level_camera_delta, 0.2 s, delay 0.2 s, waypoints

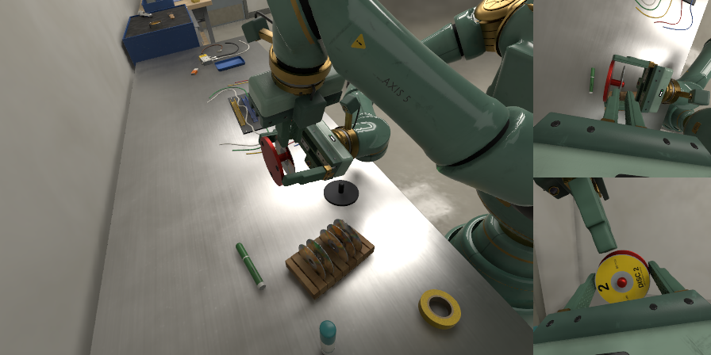R -26 305 372, -87 -25 -43, -38 -23 90, 89. L -1 255 360, -15 93 33, 92 1 39, 12. Camera 560, -10 68 73, 99 14 0

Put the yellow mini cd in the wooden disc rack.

R500500500500500500490 L493519505500500500500
